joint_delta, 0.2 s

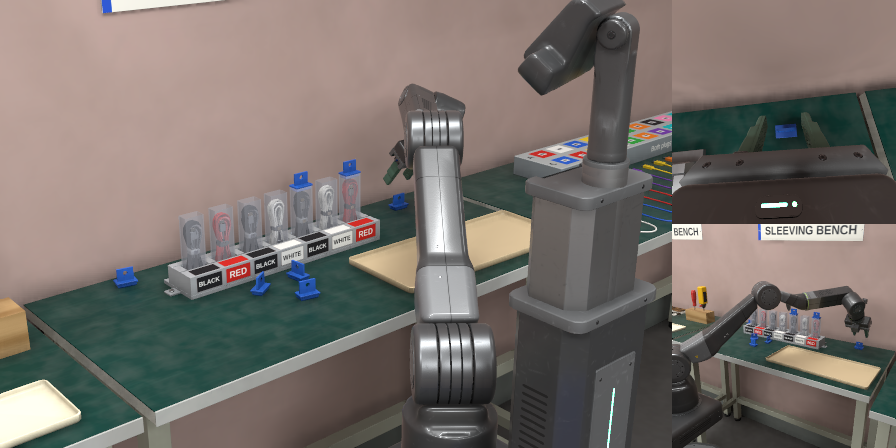R joints 39 63 22 26 64 -43, 728 -513 78, 64 -2 -77, -3 -100 0, 49. Torso joints 227. Base. Camera -789 907 739, 73 -59 -35, -63 -77 -1

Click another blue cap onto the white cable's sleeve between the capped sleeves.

R501507500502496496500 B500500500
